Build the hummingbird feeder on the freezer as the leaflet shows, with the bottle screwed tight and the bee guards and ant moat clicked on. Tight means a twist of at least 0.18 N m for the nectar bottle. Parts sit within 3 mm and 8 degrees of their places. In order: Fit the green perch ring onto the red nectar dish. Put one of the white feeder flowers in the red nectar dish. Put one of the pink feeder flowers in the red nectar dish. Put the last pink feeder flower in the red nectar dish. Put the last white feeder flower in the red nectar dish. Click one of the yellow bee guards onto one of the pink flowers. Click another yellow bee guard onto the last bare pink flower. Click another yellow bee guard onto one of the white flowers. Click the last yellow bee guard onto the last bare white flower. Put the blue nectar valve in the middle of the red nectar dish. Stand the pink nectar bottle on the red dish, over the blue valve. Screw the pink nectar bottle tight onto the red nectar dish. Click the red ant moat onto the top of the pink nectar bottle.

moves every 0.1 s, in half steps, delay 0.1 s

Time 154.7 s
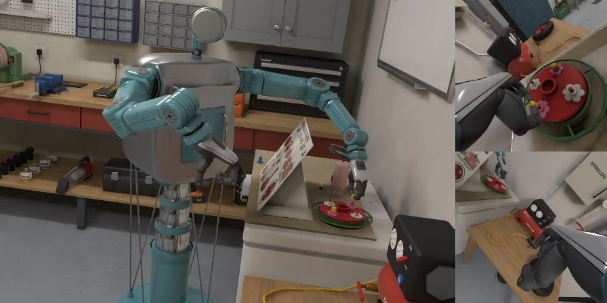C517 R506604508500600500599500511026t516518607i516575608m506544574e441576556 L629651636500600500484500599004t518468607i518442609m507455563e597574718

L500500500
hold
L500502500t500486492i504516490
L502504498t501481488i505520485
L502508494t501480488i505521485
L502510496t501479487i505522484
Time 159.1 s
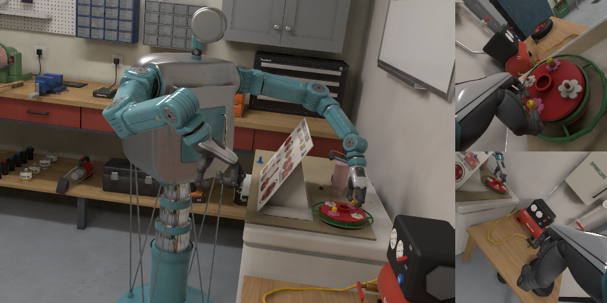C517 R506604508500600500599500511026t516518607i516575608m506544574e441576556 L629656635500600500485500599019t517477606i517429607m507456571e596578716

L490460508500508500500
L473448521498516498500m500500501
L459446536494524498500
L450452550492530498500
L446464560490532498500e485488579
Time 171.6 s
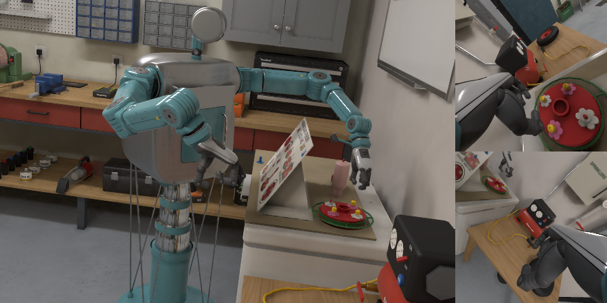C517 R506604508501600500599499511026t516518607i516575608m506544574e441576556 L626635629500600499482501598018t517477607i517430608m506457574e597565716

L486462603
L486468605500498504500
L486474607500496504500
L486482609
L486486609502498504500
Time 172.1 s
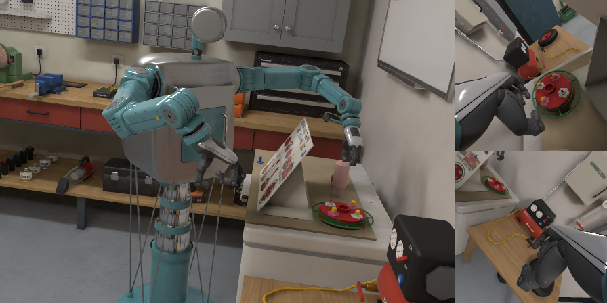C517 R506604508501600500599499511026t516518607i516575608m506544574e441576556 L622625657497600499478501598018t517477607i517430608m506457574e590564745

L488490609502498504500
L488496609500496504500
L486500611
L486504611500496502500e430540565
L486506609e430542557
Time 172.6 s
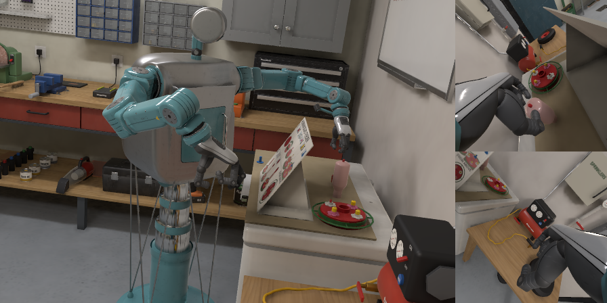C517 R506604508501600500599499511026t516518607i516575608m506544574e441576556 L619623686495600498476501597018t517477607i517430608m506457574e575571768

L486510607502496502500e432540547
L486512609502496502500e428534543
L486514609502496500500e431530535
L486518607502496500500e435524529
L486520607502496500500e439522522
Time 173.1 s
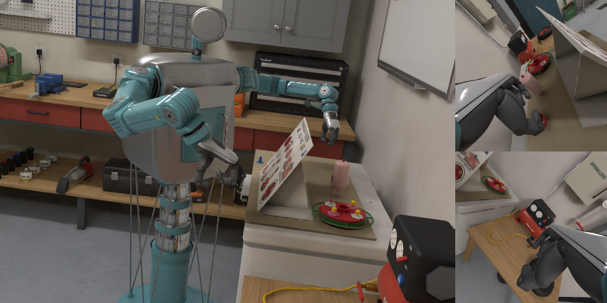C517 R506604508501600500599499511026t516518607i516575608m506544574e441576556 L615626715495600498472500596018t517477607i517430608m506457574e555582781

L486522607502496500500
L486524605502496498500
L486526605502496498500
L486528605502496498500
L486530603502496498500e466518503
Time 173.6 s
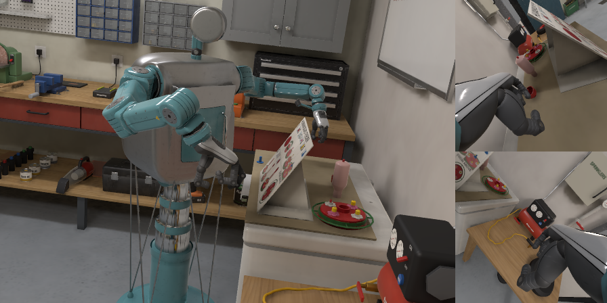C517 R506604508501600500599499511026t516518607i516575608m506544574e441576556 L611632744496600499468500595018t517477607i517430608m506457574e540586786

L486534603502494498500e472518501
L486536603502494498500
L486538601502496498500
L486540601502496498500
L488546599502496498500
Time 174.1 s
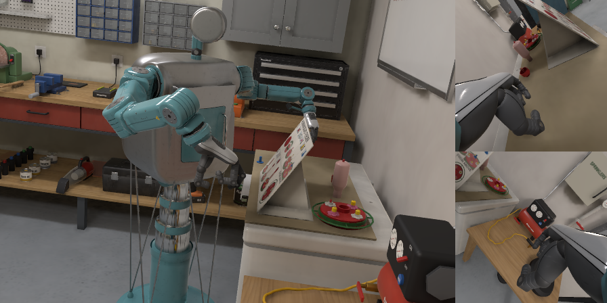C517 R506604508501600500599499511026t516518607i516575608m506544574e441576556 L607641771499600499464501593018t517477607i517430608m506457574e533590786

L488550593502496500500
L489554580502496500500
L492554562
L495548538504498500500
L499536518
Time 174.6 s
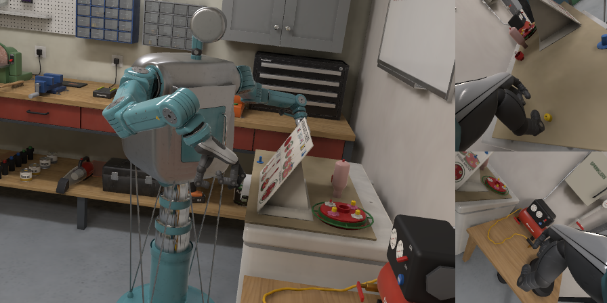C517 R506604508501600500599500511026t516518607i516575608m506544574e441576556 L604654794500600499461501592018t517477607i517430608m506457574e539593784

L500518508502498500500
hold
hold
hold
L498510498
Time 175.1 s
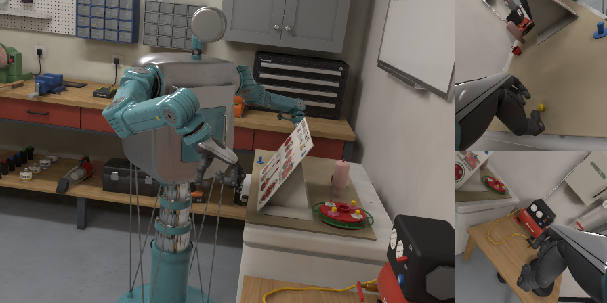C517 R506604508500600500599500511026t516518607i516575608m506544574e441576556 L604659797500600500460500592018t517477607i517430608m506457574e541594783

L496522496
L496528496
L498530498
L500524500
L502516500
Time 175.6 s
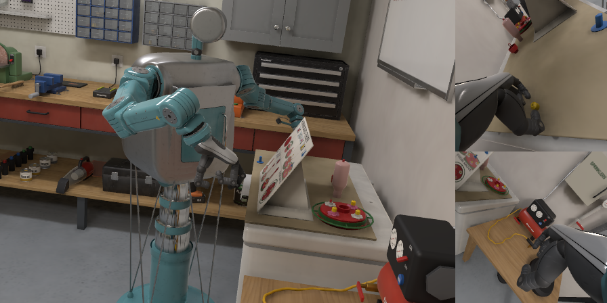C517 R506604508500600500599500511026t516518607i516575608m506544574e441576556 L603665796500600500460500592018t517477607i517430608m506457574e542597782

hold
L500502500
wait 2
Lt500495500i500505500
hold
Li500505500
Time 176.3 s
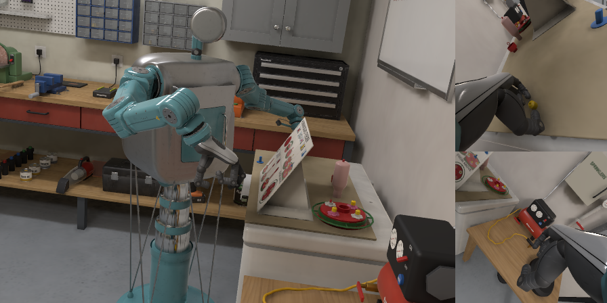C517 R506604508500600500599500511026t516518607i516575608m506544574e441576556 L603667796500600500460499592017t517476607i517431608m506457574e543598781

Lt500498500i500505500
Lt500498500i500505500
Li501505500
Lt501497500i501505500
Lt501496500i501505500
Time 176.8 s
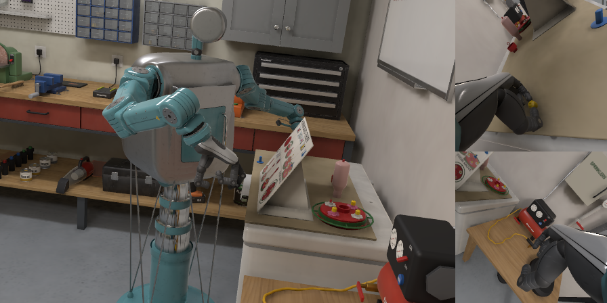C517 R506604508500600500599500511026t516518607i516575608m506544574e441576556 L603667796500600500460499592007t517470607i518439608m506457574e543598781

Lt500497500i500503500
Lt500498498i500503498m500500499
Lt500494496i501506496m500500497
Lt501491494i502509494
L500494500t501492496m500500497
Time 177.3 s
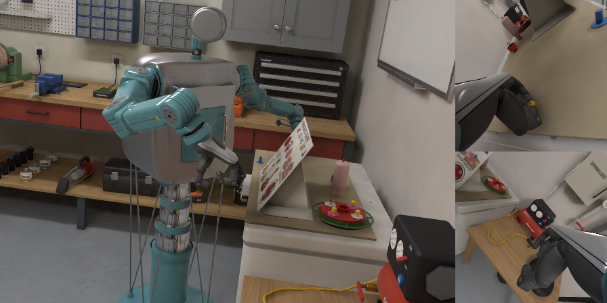C517 R506604508500600500599500511026t516518607i516575608m506544574e441576556 L603667796500600500460499592003t518468606i518442608m507457572e543598781

L500482500500502500500t501491496i502511495m500500497
L500468490500506500500m500500497
L503452476500510500500i502511494m500500497
L504442454498516500500
L505440430498522500500m500500497
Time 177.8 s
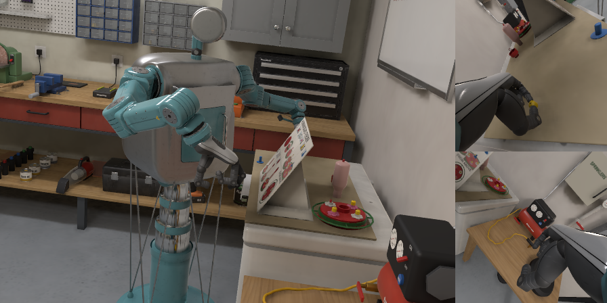C517 R506604508500600500599500511026t516518607i516575608m506544574e441576556 L604658793500600501465499594003t518467607i518442608m507457568e540595783

L507446414498526502500
L506454406498528502500m500500497
L506462402498532502500
L506468402498534502500
L506472402498534504500m500499499
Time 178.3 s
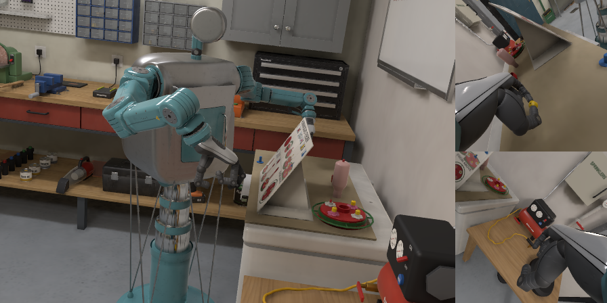C517 R506604508500600500599500511026t516518607i516575608m506544574e441576556 L605646768498600500491500600003t518467607i518442608m507457564e538591785

L504476400500532504500
L504478398500532504500
L504480398498532502500
L504482396498530502500
L502484394498526502500
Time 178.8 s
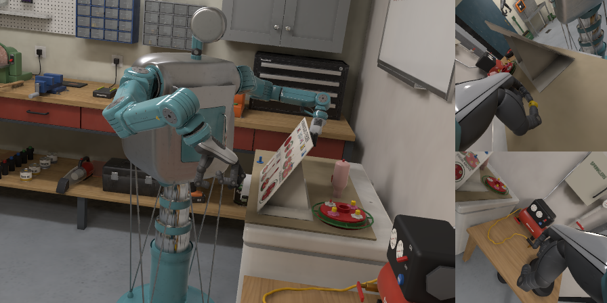C517 R506604508500600500599500511026t516518607i516575608m506544574e441576556 L606640741496600501521499598004t518467607i518442608m507456563e548588783

L502486392500522502500
L502488392500520500500e561482470
L502488392498516500500e563474466
L504490392498512500500e563454464
L504492392e568440455
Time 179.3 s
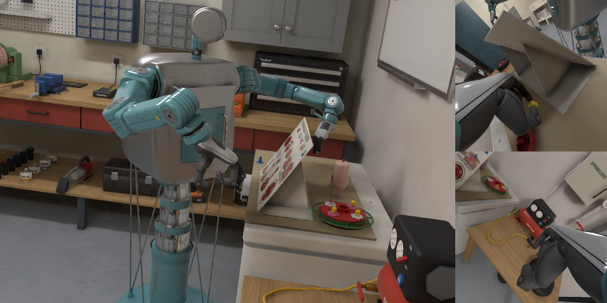C517 R506604508500600500599500511026t516518607i516575608m506544574e441577556 L607636712495600503539500592004t518467607i518442608m507456563e564582775

L502496392498502498500e562448450
L500500390e558464444
L502500390496496496500
L504502392496494496500
L504504392498492496500e545482428
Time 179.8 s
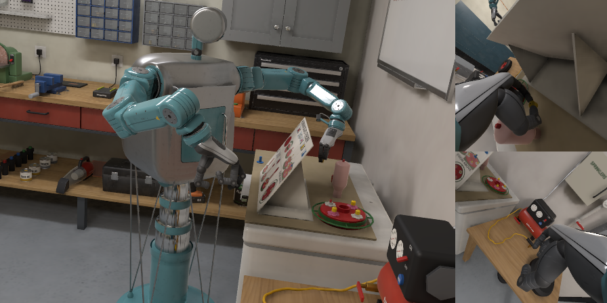C517 R506604508500600500599500511026t516518607i516575608m506544574e441577556 L607635683497600502540500592004t518467607i518442608m507456563e581569761

L504508392498492496500
L504512392496492496500
L506516392
L506524394498496496500
L506534400
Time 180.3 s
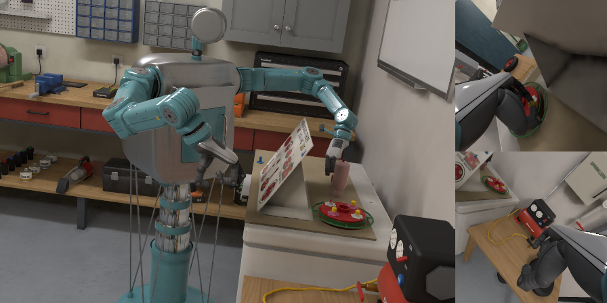C517 R506604509500600500599500511026t516518607i516575608m506544574e441577555 L608639654499600501535500594004t518467607i518442608m507456563e593566739

L507546414498500498500
L506550436498502498500
L505546464498502498500
L503532486498502498500
L502516498
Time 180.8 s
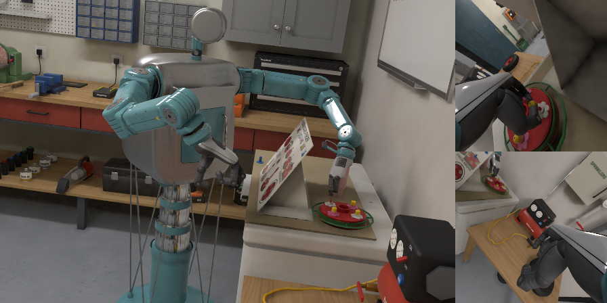C517 R506604508500600500599500511026t516518607i516575608m506544574e441577555 L609650636500600500536500593004t518467607i518442608m507456563e597571718

hold
hold
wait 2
L500502498t501485492i503516489
L502506496502500500500t502480488i505520485
L502510496m500499500
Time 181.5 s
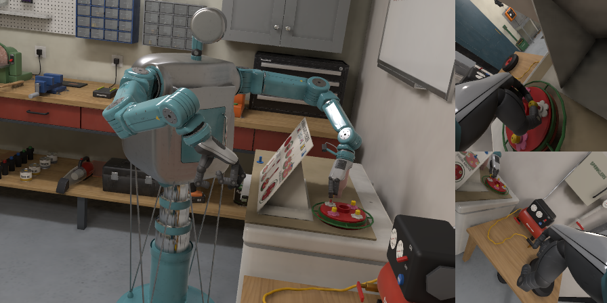C517 R506604508500600500599500511026t516518607i516575608m506544574e441577555 L609652636500600499536500593003t517467607i519442608m507456563e597573717

L500512498t504479488i504521485
L500512500
L500512500
L500512500e500502494
L502514500e500502492
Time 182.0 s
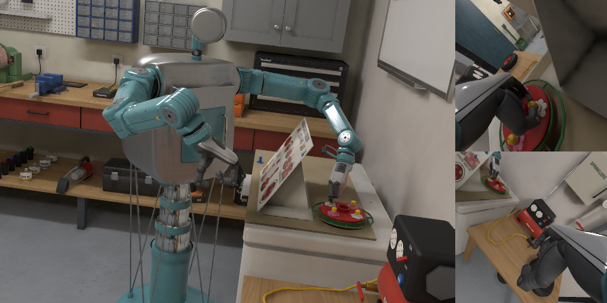C517 R506604509500600500599500511026t516518607i516575608m506544574e441577555 L609654635500600500536500593004t516467607i518442608m507455563e597574716

L502508500t504480488i505520486
R500500500 L500500500t503483490i504517488m500500499
Lt503482489i504518487
hold
hold
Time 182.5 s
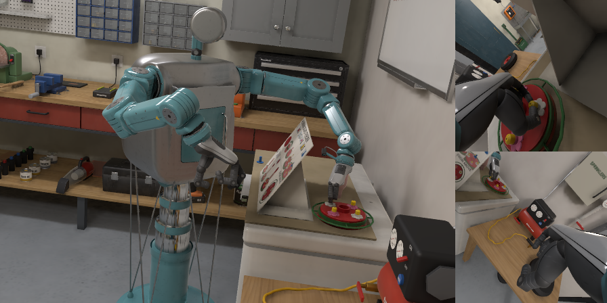C517 R506604508500600500599500511026t516518607i516575608m506544574e441577556 L609656635500600500536500593004t516467607i518442608m507455562e597574715

hold
L500500500
Lt504480488i504520486m500500501
L500504500t505475484i506524482
L500510500t505475483i506524481
L500514500t505473482i506525480
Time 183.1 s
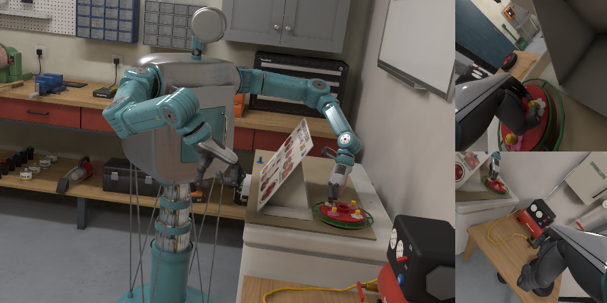C517 R506604508501600500599500511026t516518607i516575608m506544574e441576556 L609656635500600500536500593004t516467607i518443608m507455563e597574715

L500518502t506471479i507527477
L500524502
L500528502
L502502498500500500500t505471479i506527479
L502502500
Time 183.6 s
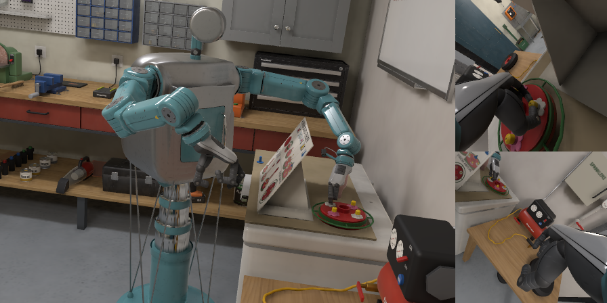C517 R505603509501600500599499511026t516518607i516575608m506544574e441576556 L609656635501600499536501593003t516467607i518442608m507455563e597575715

hold
L498504502i507527477
hold
L500504502502502502500
L500504502
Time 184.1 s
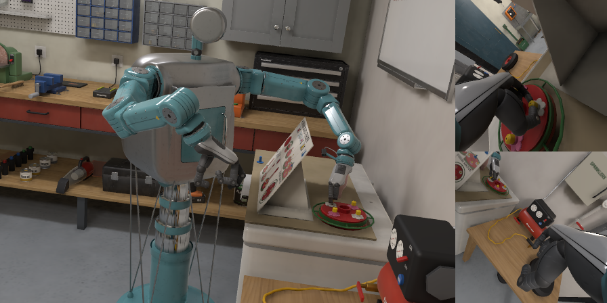C517 R506604508501600500599500511026t516518607i516575608m506544574e441576556 L609655635501600499536501593003t516466607i518442609m507455563e597575715

L498508502
L498512502
L498516502
L498522504
L498526504
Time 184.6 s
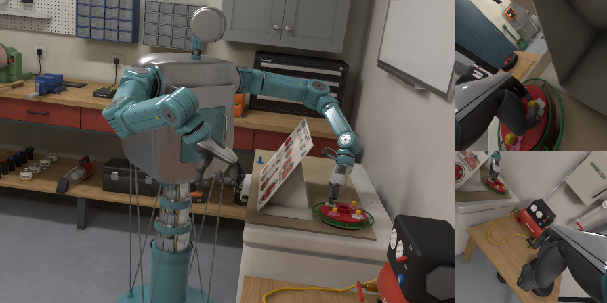C517 R506603509501600500599499511026t516518607i516575608m506544574e441576556 L609656635500600499536501593003t516466607i518442608m507455563e597575715

L498530504
L498534504
L498538504
L498542504
L498546502i507528479
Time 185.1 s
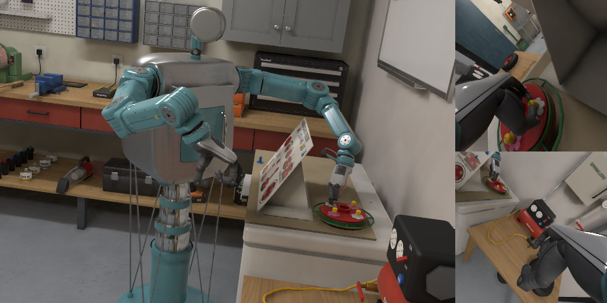C517 R505603509501600500599499511026t516518607i516575608m506544574e441576556 L610656635500600498536501593003t516466606i518441607m507455563e596576715

L504502498500500500500
Lt505472481i506528481
hold
hold
Lt506472478i507528478
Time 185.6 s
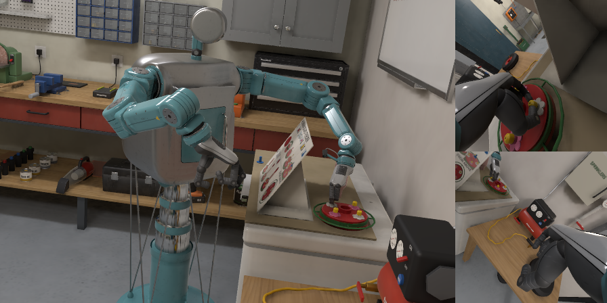C517 R506604508500600500599500511026t516518607i516575608m506544574e441577555 L610656635501600498536502593003t516466607i519441608m507455563e597576715

hold
L502500500500500500500
hold
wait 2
Lt504480487i505520487
Lt501495498i501506498
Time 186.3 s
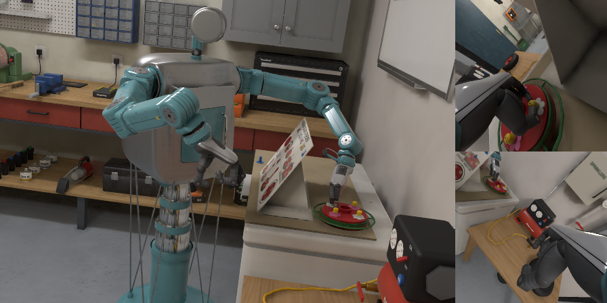C517 R506604508500600500599500511026t516518607i516575608m506544574e441576556 L610656635500600498536502593003t516466607i518441608m507455563e596576715

L500502500t500501500i500499500
Lt500502500
Lt500502500i500498500
Lt500503500i500498500
Lt500507501i499493500m500501503
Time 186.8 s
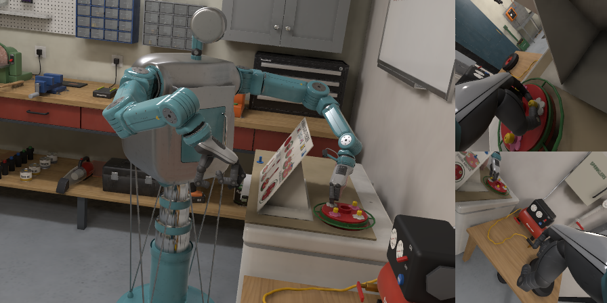C517 R506604508500600500599500511026t516518607i516575608m506544574e441576556 L610656635501600498536502593006t516468607i518439608m507455563e596576715

Lt500509499i498490499m500501507
Lt501506499i499492499m500502507
Lt501502499i500497500m500500506
L500494500m500500504
L500480502m500500503
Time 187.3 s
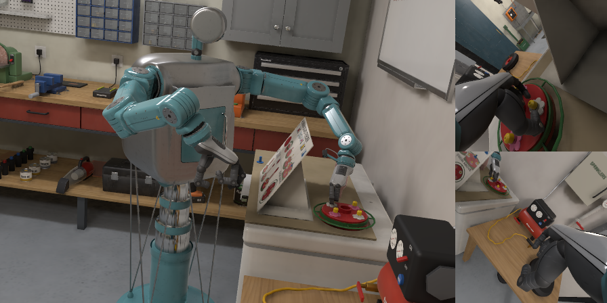C517 R506604508500600500599500511026t516518607i516575608m506544574e441576556 L610656635500600498536502593018t517477606i517430608m507456571e596577715

L500462508500504502500
L501438520500508502500
L505420534498510502500m500500501
L510416554494512502500e494464560
L513418568492514504500
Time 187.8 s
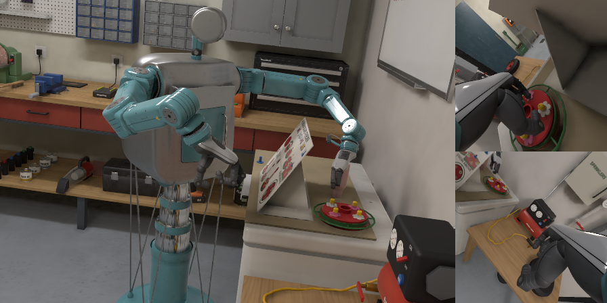C517 R506604508501600500599499511026t516518607i516575608m506544574e441576556 L611641640499600497541503591018t517477606i517430608m507457574e596571722

L515426577490516506500
L515436587490516508500
L514446594488516508500
L512454600488516508500
L510464604488516510500
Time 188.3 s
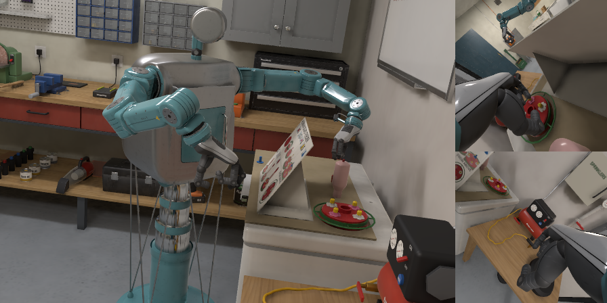C517 R506604508501600500599499511026t516518607i516575608m506544574e441576556 L614623662493599487553515583018t517476606i517430608m507457574e592567741

L508472606488516510500
L504482608490516510500
L498492610492516508500
L492500610494514506500
L486508609496512506500
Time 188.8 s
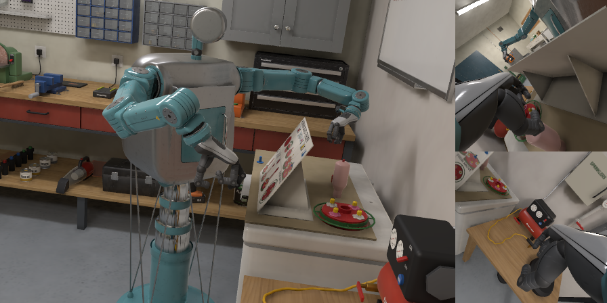C517 R506604508501600500599499511026t516518607i516575608m506544574e441576556 L615617691483596479563527573018t517476606i517430608m507457574e585569755

L478516605498512504500
L472522603500510502500
L464526599504508500500
Re500500500 L456532594506508496500e450510550
L449536588508506494500e442514552
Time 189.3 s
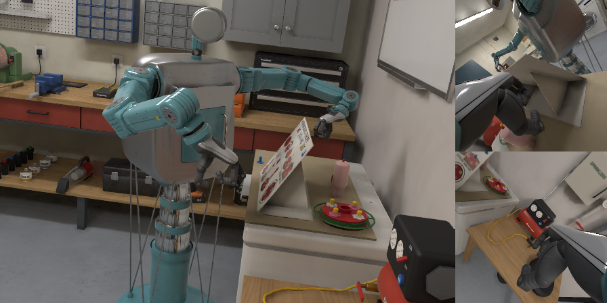C517 R506604508501600500599499511026t516518607i516575608m506544574e441576556 L607622719480596480568529567018t517476606i517430608m507457574e575570768

L445538582510506492500
L439540578512504492500
L433544573512504490500
L429546567512502490500
L424546563512502490500e417500537
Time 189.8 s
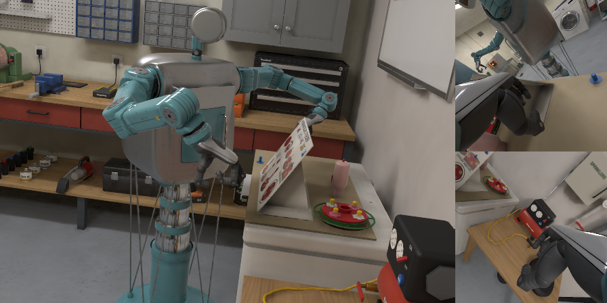C517 R506604508501600500599499511026t516518607i516575608m506544574e441577555 L591634740488599489573516566018t517476606i517430608m507457574e557571781

L422546557510502490500e415500531
L418548553510504490500e417498525
L416548549510504490500
L416548543508504492500
L419550537506504496500
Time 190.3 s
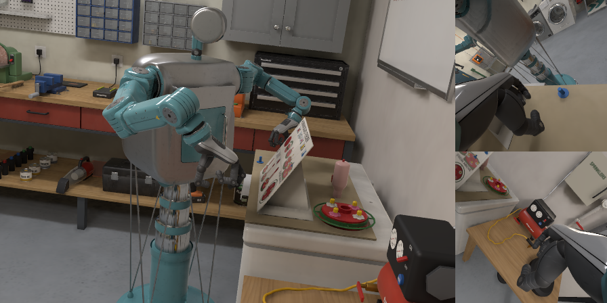C517 R506603508501600500599499511026t516518607i516575608m506544574e441576555 L570647755498600498576503565018t517476606i517430608m507457574e534570789

L429546529504504498500e462472503
L451540518502504498500e492464500
L470530511e510476498
L488516504e506488500
hold
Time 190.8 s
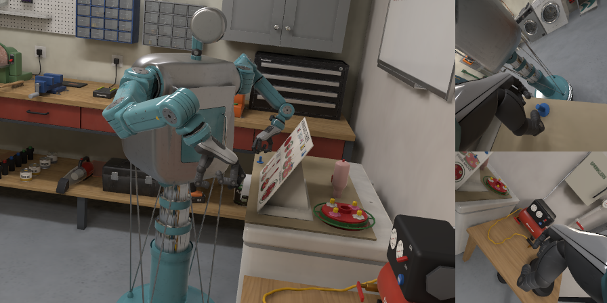C517 R506604508500600500599500511026t516518607i516575608m506544574e441577555 L556657761500600501578500563018t517476606i517430608m507457574e526565790

L500500500
hold
L500504500
L502518498
R500500500 L502530498498500500500
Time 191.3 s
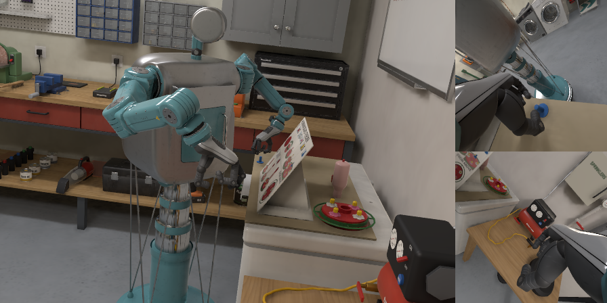C517 R506604508500600500599500511026t516518607i516575608m506544574e441576556 L556658761500600501578500563018t517476606i517430608m507457574e527564790

L500530500
L500522500
hold
L500502500
hold
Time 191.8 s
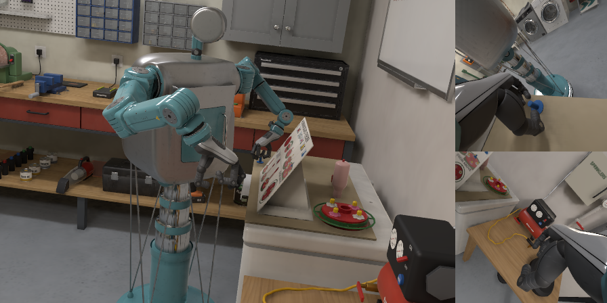C517 R506604508500600500599500511026t516518607i516575608m506544574e441576556 L556664761500600500578500563018t517476606i517430608m507457574e529568790

hold
Lt500496500i500504500
Lt500495500i500505500
Li501505500
Li501505500
Lt501498500i501505500
Li500505500
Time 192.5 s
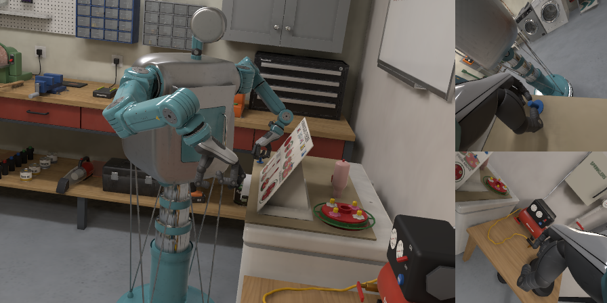C517 R506604508500600500599500511026t516518607i516575608m506544574e441576556 L556664761500600500578500563009t517471607i518437608m507457574e529568790

Lt500497500i500505500
Lt500496500i500505500
Lt500496500i501505500
Lt500496500i501505500
Lt500500499i500502499
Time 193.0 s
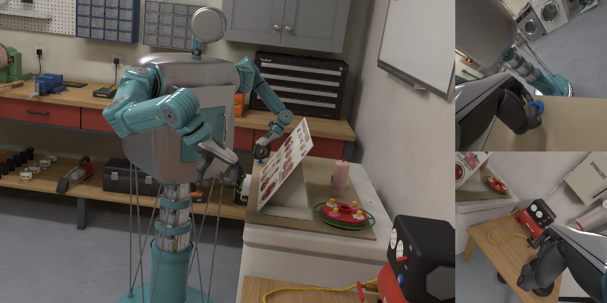C517 R506604508500600500599500511026t516518607i516575608m506544574e441576556 L556664761500600500578500563002t518467607i519444609m507457574e529568790

Lt500498498i500503497m500500498
Lt501495497i501505496m500500497
Lm500500497
L502498500t500495498i501506497m500500497
L506490498t500495498i501507497m500500497
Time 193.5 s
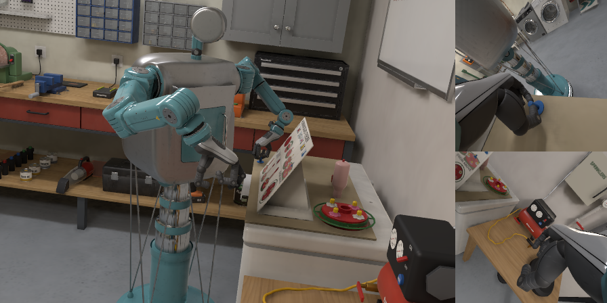C517 R506604508500600500599500511026t516518607i516575608m506544574e441576556 L556664761500600500578500563001t518466606i519444608m507457571e529568790

L518484493500498500500m500500497
L542482486500494500500m500500497
L567482477498492502500
L585478465498492504500m500500497
L592470454496492504500
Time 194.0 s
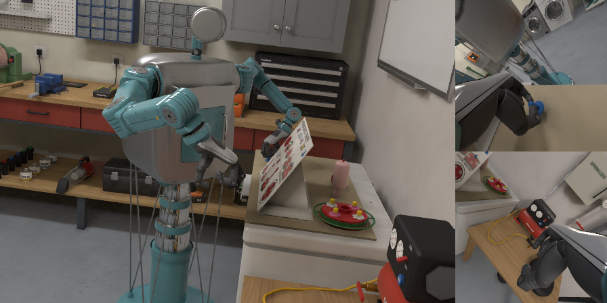C517 R506604508500600500599500511026t516518607i516575608m506544574e441576556 L567659757499600499575501566001t518466606i519444609m507456567e534568789

L590464446494492506500m500500497
L586460441492494506500
L580456435492496506500e567514471
L571452429492496508500m500499499e563514470
L561450424490496508500
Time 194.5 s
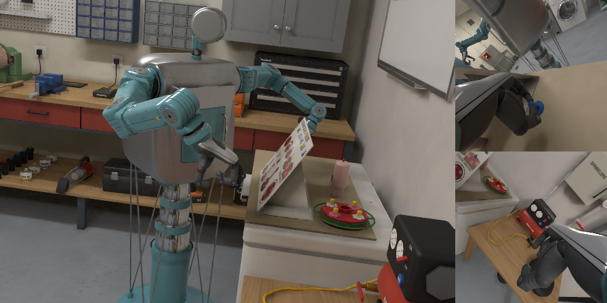C517 R506604508500600500599500511026t516518607i516575608m506544574e441577556 L589649741493600493571510570001t518466606i519444609m507456564e554571783

L555450418490494508500
L547450414492494506500
L541450410492494506500
L532452407494492504500
L526452403496490504500
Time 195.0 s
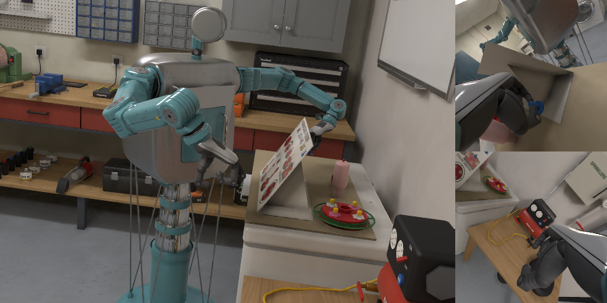C517 R506604508500600500599500511026t516518607i516575608m506544574e441576556 L602635718486598485566520572001t518466606i519444609m507455563e569572773

L522454401496490502500
L518458399498488500500
L514464395500484498500
L512468393502482498500
L510474394504480496500
